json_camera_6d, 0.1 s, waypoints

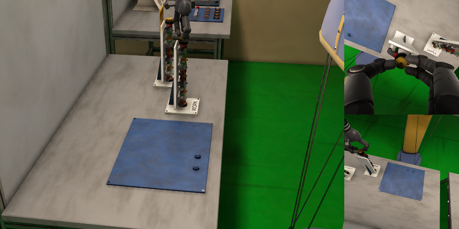R 47 -341 1905, 0 86 51, -22 -50 84, 18, tips 0 -23 159, 15 17 161, -15 19 160. Base. Camera 1022, 0 -86 -51
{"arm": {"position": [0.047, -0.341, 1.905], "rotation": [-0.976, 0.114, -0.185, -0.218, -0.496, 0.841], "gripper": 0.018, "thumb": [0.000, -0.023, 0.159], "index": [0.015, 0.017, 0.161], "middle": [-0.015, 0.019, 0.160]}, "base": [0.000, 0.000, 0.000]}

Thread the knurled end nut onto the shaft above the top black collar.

{"arm": {"position": [0.047, -0.341, 1.905], "rotation": [-0.976, 0.114, -0.186, -0.218, -0.495, 0.841], "gripper": 0.004, "thumb": [0.000, -0.019, 0.158], "index": [0.015, 0.014, 0.159], "middle": [-0.015, 0.013, 0.158]}, "base": [0.000, 0.000, 0.000]}
